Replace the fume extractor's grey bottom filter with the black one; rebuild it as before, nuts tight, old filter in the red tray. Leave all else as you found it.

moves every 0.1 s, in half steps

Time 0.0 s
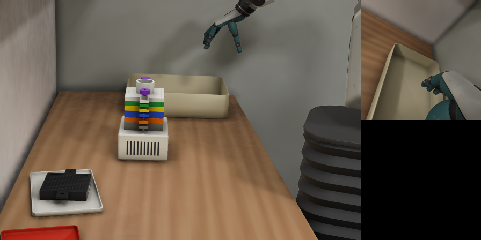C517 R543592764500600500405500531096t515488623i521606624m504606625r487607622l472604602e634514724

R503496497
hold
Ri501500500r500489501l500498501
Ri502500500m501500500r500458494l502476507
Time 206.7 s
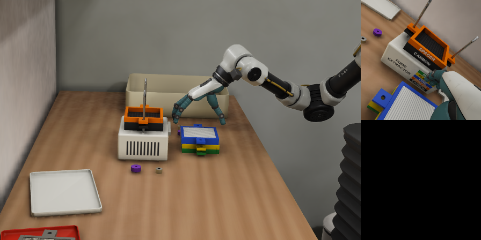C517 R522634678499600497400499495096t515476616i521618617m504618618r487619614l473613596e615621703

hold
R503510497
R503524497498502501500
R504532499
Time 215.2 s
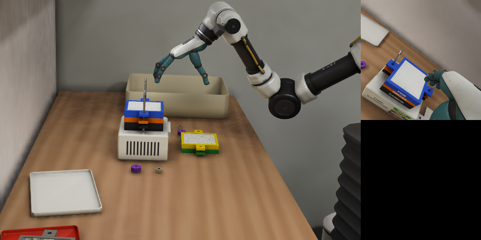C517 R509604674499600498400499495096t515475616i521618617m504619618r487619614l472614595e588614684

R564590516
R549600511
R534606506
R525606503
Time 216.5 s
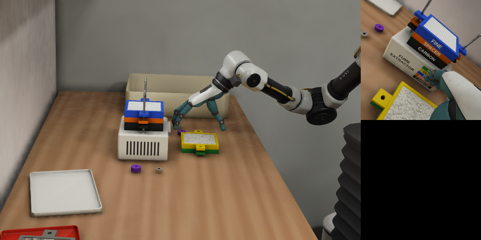C517 R522639678499600497400499495096t515475616i521618617m504619618r487619614l472614595e617624702

R505534496
R504532499
R503530497
R502524499
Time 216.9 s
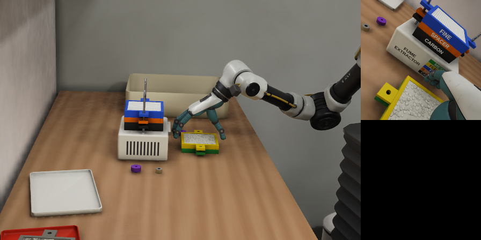C517 R523646677500600497400499496096t515475616i521618617m504619618r487619614l472614595e620627699

R501514497
hold
hold
Rt500502502i500494504m500493504r500493504l500494504
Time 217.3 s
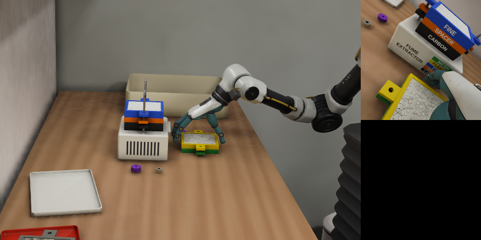C517 R522649677499600497400499496096t515475616i521617617m504619618r487619615l472614595e621628698

Rt500512507i500488507m500487507r500487507l500489508
Ri500488507m500487506r500487506l500489508
Rt500510505i500487505m500488504r500488504l499493504
Rt500510503i500497501m500501499r500497501l499499501
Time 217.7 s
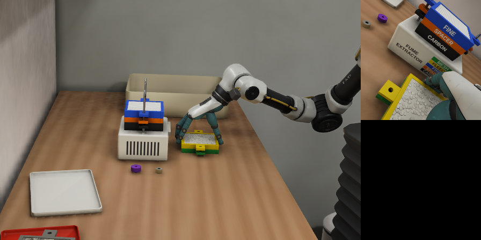C517 R522648677499600497400499496096t515481620i521608623m504605625r487605621l472601604e621628698

Rt500523506i500491502m500500499r500498501
Rt500537507i499487503m500497500l500502499
Rt500537505i499482504m500492501r501494502
R502494499t500535505
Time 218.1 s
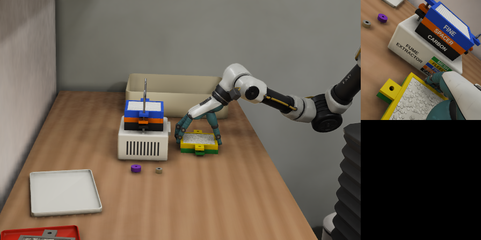C517 R523648677500600497400500496096t516486622i521610622m504608624r487608621l472603603e620628698

R502476499t500533505i500481505m500490502r501495501
R499450498m500490501r501494502
R494420496t499533504
R491400493
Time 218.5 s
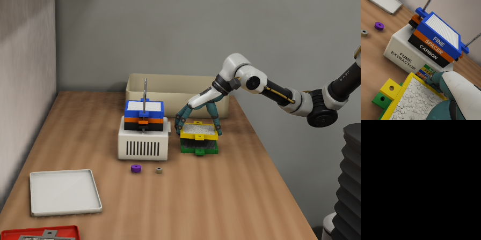C517 R522638677500600497400499496096t516486622i521609622m504608624r487608621l472603603e618625701

R486386491
R481384490
R470382490
R460386485
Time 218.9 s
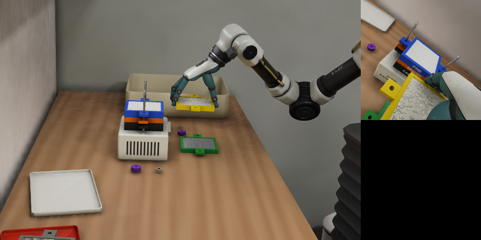C517 R517616676499600497400499496096t516486622i521610622m504608624r487608621l472603603e604619698

R443398481
R428408474
R414424471t499532505i500480505r500493502
R406438467
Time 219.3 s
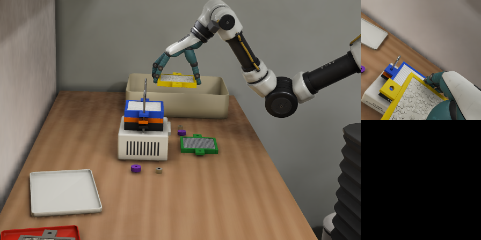C517 R502600671500600496400500496096t515486622i521609622m504608624r487607622l472603603e582611678

R401460465501498502500
R399480466
R419504473
R443520481
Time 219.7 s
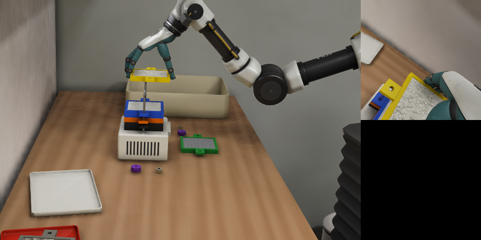C517 R484597665500600496400500495096t515485622i521609622m504607624r487607622l472603603e570598662

R473520491
Rt499532505
hold
hold
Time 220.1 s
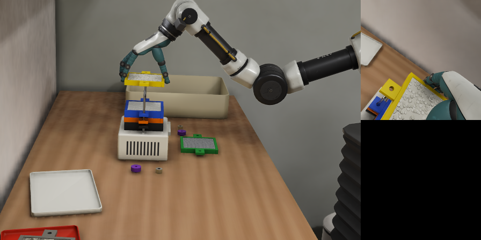C517 R481599664499600496400499495096t515485622i521609622m504607624r487607622l472603603e570597660

hold
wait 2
R504500499502498499500
R504504499504498499500
R504506499504498499500
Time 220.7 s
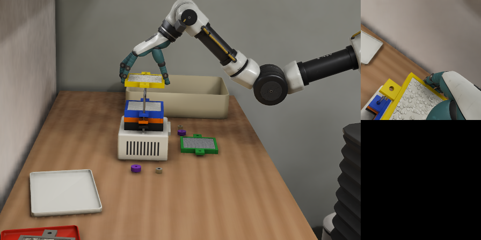C517 R481600665500600497400500494096t515485622i521609622m504607624r487607622l472603603e570597660

R503506497504498500500t498531505m501490502r500494501
R503506497
R504506499502500499500
R502506499
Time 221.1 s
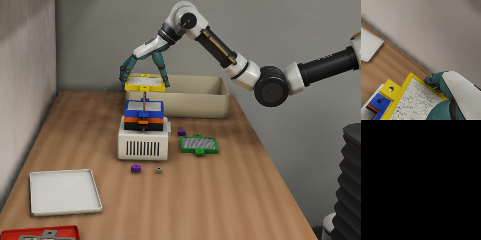C517 R481603665500600499400500494096t515485622i521609622m504607624r487607621l472603603e570599660

R502508499
R504508499
R504506499
R504502499
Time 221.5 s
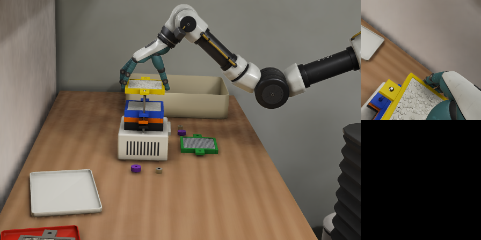C517 R481605665501600500400501494096t515485622i521609622m505607624r487607621l472603603e571600660

hold
Rt500530505m500490501r501493502
hold
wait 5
R504512499i499482504r500495501
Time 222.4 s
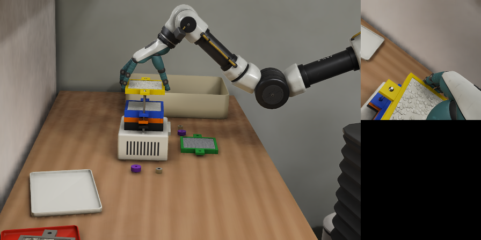C517 R481605665500600499400500494096t515485622i521608623m504607624r488606622l472603603e571600660

R504532499
R504548499
R502548499
R502538499
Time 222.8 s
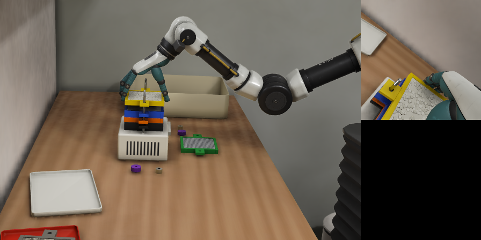C517 R481613665501600500400500494096t515485622i521608623m504607624r487606621l472603603e573605661

R504528499t500522505i499487504m500493501
R504512499t500507502i500496501m500498500r500499500
Rt500499499i500501499m500501499r500501500l500501499
Rt500497498i500503498m500503498r500503499l500503498
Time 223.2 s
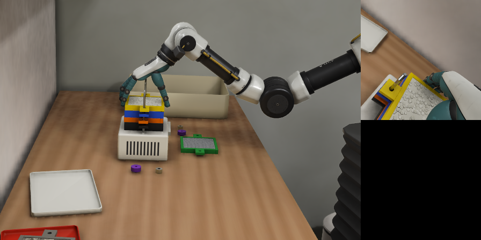C517 R481617665500600499400500494096t515483621i521609622m504608624r487607621l472603603e575607661

R501492497t500495497i500505497m500505497r500505497l500506496
R501472497t500489493i500512492m500512493r500512492l500512491
R503448497t502492495i500508495m500510495r500511493l500509493
R504428499t500496496l500507494
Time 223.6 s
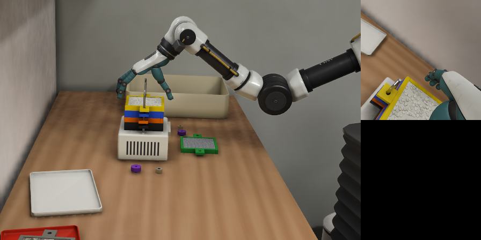C517 R481611665500600499400500494096t516474615i521619615m504619618r487619614l472615594e573604661

R504420499t499500499
R506416500
R516424502m500499500r500499501l500500501
R547452512t500504503i500498501m500498501
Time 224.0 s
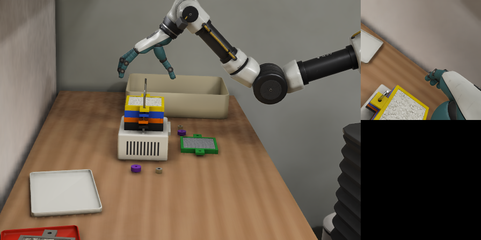C517 R483597665500600499400500494096t515474615i521619616m504619617r487620614l472617593e569597660

R580484523498500501500t500501501i500501500m500499500
R600510532t500505502i500498501m500498500
R606522536498502501500t500510504i500495502m500497501
R605534533498502501500t500499499i500499501m500501500
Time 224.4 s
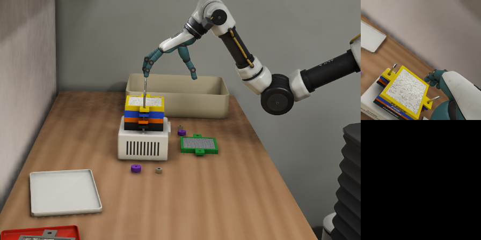C517 R499598671499600499400499494096t515480618i521617617m504617618r487619614l472614595e578608672

R601546530
R586564523497500499500
R567582517t500497499
R547598510
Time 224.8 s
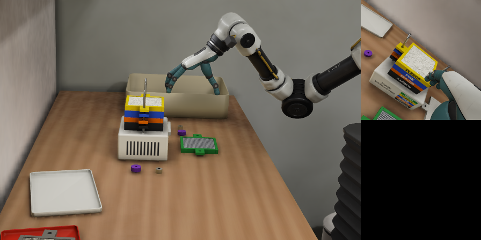C517 R516611676499600498400499495096t515476616i521618617m504619618r487619614l472614595e598616695

R530606506
R520608503
R519606504
R517588504498500501500
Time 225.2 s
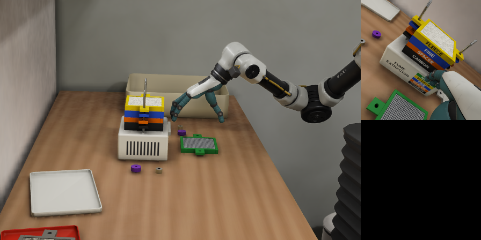C517 R521635677499600497400499495096t515476616i521618617m504619618r487619614l472614595e613622702

R513566501
R507534502
R504512499
hold
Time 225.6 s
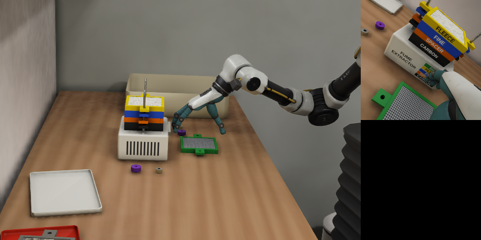C517 R522642678499600496400499495096t515476616i521618617m504619618r487619614l472614595e619624702

R501496497
hold
hold
R501510497
R501524497500502500500
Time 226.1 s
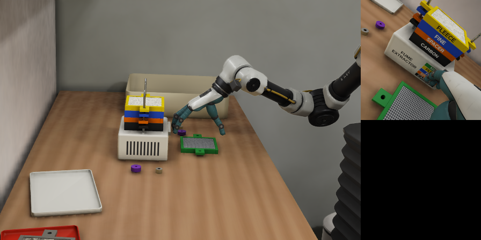C517 R522643678499600496400499495096t515476616i521618617m504619618r487619614l472614595e619624702

R503534497
R500532496
R501530497502500499500
R501526497
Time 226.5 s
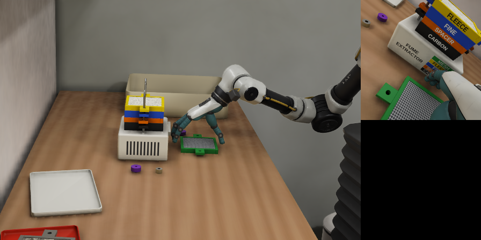C517 R522650678500600497400500496096t515476616i521618617m504619618r487619614l472614595e621628698

R502514499
hold
hold
Rt500502502i500493505m500494504r500493504l500494504
Rt500512507i500487508m500488508r500487507l500489508
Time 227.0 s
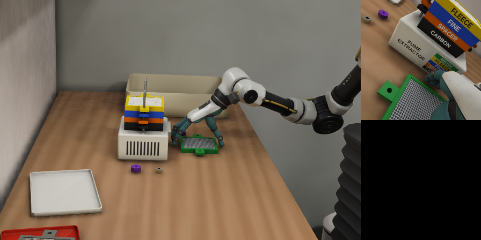C517 R522651678500600497400499496096t515476616i521618618m504618618r487618615l472613596e621629697

Ri500485508m500488507r500488506l500489508
Rt500510505i500491504m500487504r500489504l499494504
Rt500509503i500496501m500497500r500495501
Rt501522506i500491503m500498500r500497501
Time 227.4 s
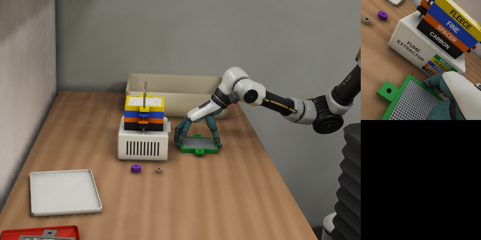C517 R522651678499600497400499496096t515483621i521608623m504607624r487605621l472602604e621629697

Rt501535506i499484504m500497500r500496501
Rt501538506i499482505m500493501r501495501
R502498499t501538505i499480505m500492501
R501480497t500537505
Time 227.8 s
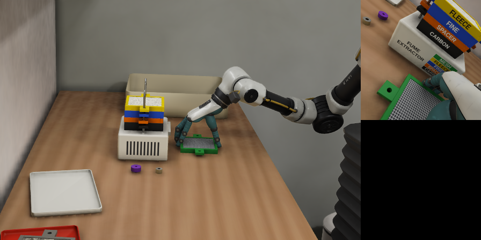C517 R522651678499600497400499496096t515485622i521608623m504606624r487606621l472602604e621628697

R501456497r500494502
R499428496
R494412496
R489398494
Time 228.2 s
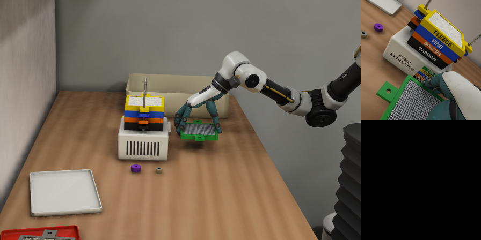C517 R521637677499600497400499496096t515484622i521607624m504605625r487605622l472602604e617624700

R486392492
R486388492i500482505r501496501
R482390492
R472392487
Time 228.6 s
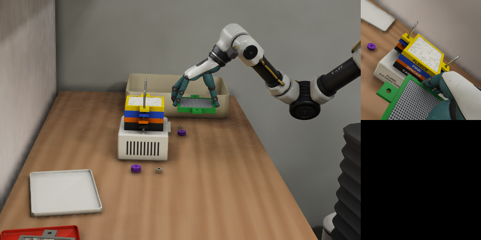C517 R518616676500600497400499496096t515485622i521607624m504606625r487605622l472602604e604618699

R458398484
R440412478
R425426473
R415442468
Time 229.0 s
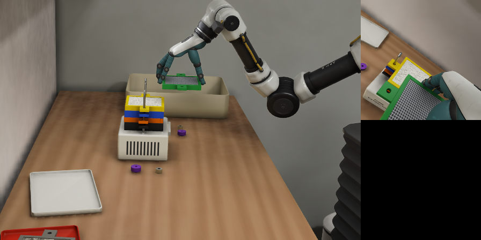C517 R505600672500600497400500496096t515485622i521607624m504606625r488605622l472602604e584612681

R409456469
R404472466501498502500
R404488468
R426508475
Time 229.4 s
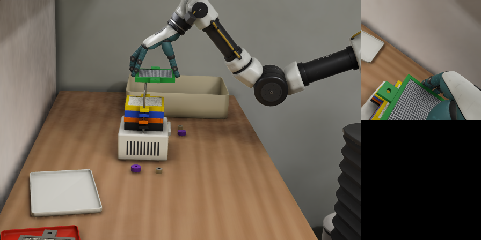C517 R488595666501600496400500495096t515485622i521607624m504606625r488605622l472602604e571599664

R451522484
R478520493
R493508498t499536505
hold
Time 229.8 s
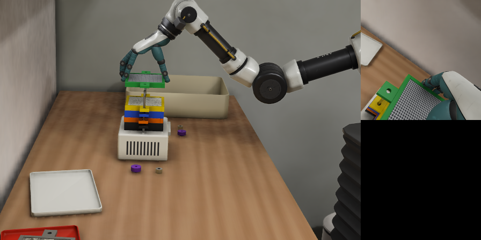C517 R481599665500600497400500495096t515485622i521607624m504606625r488605622l472602604e569596660

hold
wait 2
R504500499
R504504500498500501500
R504506500
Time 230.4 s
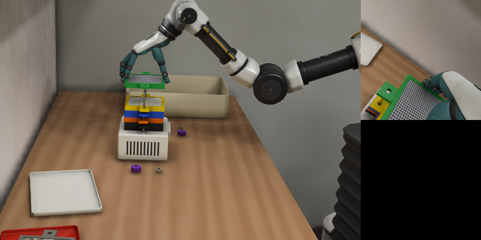C517 R481599664500600497400499495096t514485622i521607624m504606625r488606622l472602604e570597660

R503506501
R502506499
R502508499
R503508497
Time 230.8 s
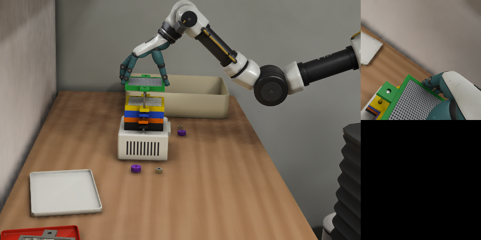C517 R481602665499600496400499495096t514485622i521607624m504606625r488606622l472602604e570598661

R503508497
R503506497t501536505i499482504m500492501r500495501
R504502499
hold
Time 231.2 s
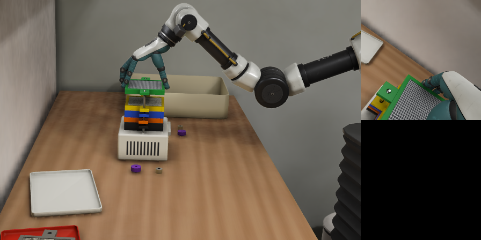C517 R481604665499600496400499495096t514484622i521607624m504606625r487605622l472602604e571600661

hold
R502508499
R502522499
R504534499
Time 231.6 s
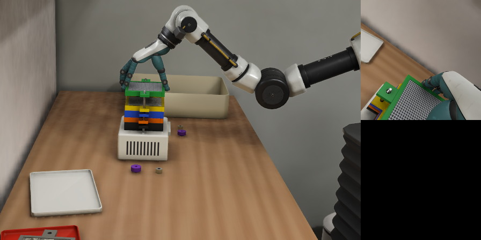C517 R481606665499600496400499495096t514484622i521607624m504605625r487605622l472602604e572601661

R504534499
R504528499
R501518497t501527506i499487504m500495501r500497501
Rt500509503i500496502m500498501r500499500
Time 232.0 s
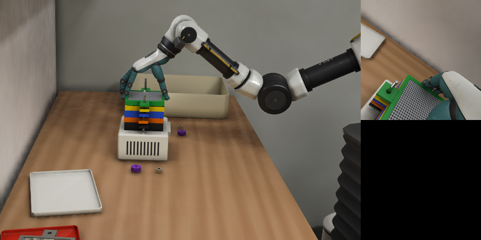C517 R481612665499600496400499495096t515484622i521607624m504605625r487605622l472602604e574604662

Rt500499500i500501500m500501500r500501500l500501500
R504496499t500497498i500504498m500503499r500504499l500502499
R504492499t500496497i500506497m500506497r500506498l500504497
R504474499t500491494i500514491m500514492r500512493l500514489
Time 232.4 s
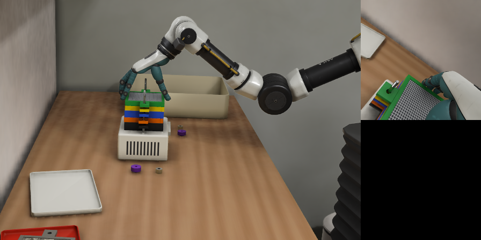C517 R481612665499600496400499495096t514480619i521609623m504608624r487609621l472603603e574604662

R504452499t502492495i500515489m500512493r500511493
R504430499t502496497i500512492m500508495
R503426503i500501498r500504497
R506438521t498500500i500497502
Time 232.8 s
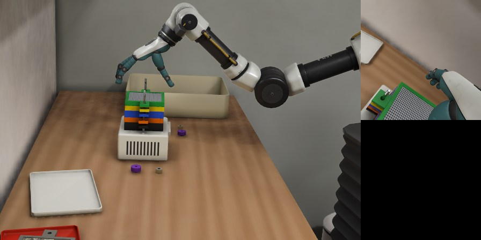C517 R481601665499600496400499495096t516473616i521623614m504620617r487619614l473613596e570598661

R507462547t499501499
R511498573t499501500
R514526591503502501500l499504497
R515548595
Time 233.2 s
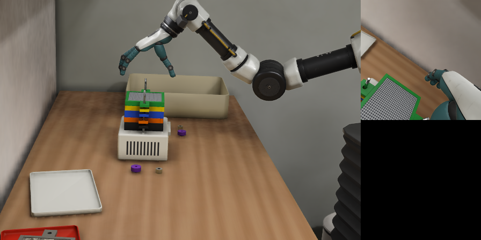C517 R482599675499600496400499495096t515474615i521619616m504620617r487620613l473613596e571597671

R513554589503500501500
R513564585502500499500
R511568579504502499500
R512572577
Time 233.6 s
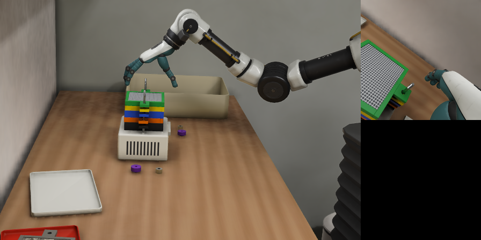C517 R485613695500600498400500496096t515475615i521619616m504620617r487620613l472616593e578601683

R512574575
R512574575503500501500
R511572573
R510558560
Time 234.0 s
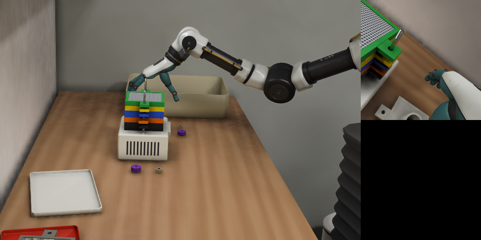C517 R486628711500600499400500496096t515475615i521619616m504620617r487620613l472616593e584603692

R508542544502502499500
R506520521
hold
hold
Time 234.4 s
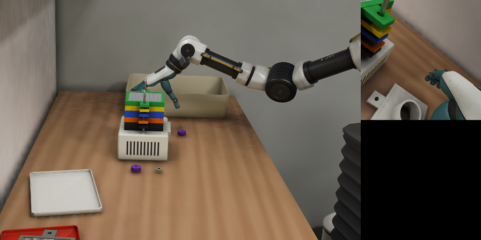C517 R487635717500600500400500497096t515475615i521619616m504620617r487620613l472616593e585603693

hold
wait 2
Rt500503502i501496503m500498502r500491503l500499501
Rt501507505i502492506m501493504r500457503l501479511
Rt500511507i503490507m502489507r502427479l504443508
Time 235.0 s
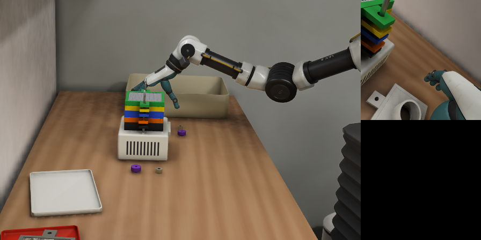C517 R487634717500600500400500497096t515476616i521618617m504619618r487615615l472615594e585603693

Rt502510506i502489506m502489507r503433454l507427480
Rt501507503i501493503r503464456l506447458
Rt500504502m501496502r502491475l504478462
hold
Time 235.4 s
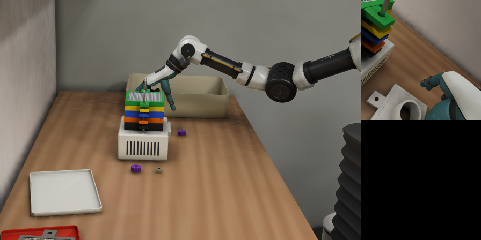C517 R487634717500600500400500497096t516487623i524604625m506607626r490540572l478539567e585603693

Rr500500498
R502504499t499512501i500489500m500488500r500500495l500500495
R502516499t499511501
R501528497t500514501i500490500m500489500
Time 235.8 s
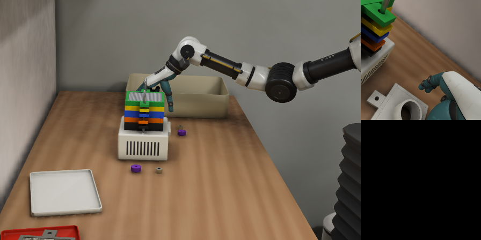C517 R487635717500600500400500497090t515494624i524597626m506600626r490540568l479539561e585604693

R501532497t500510500i500493499m500489500
R501532497t500506500i500499500m500497499
R502528499t500504500i500497500m500497500
R504518499t500505500i500498500m500498500
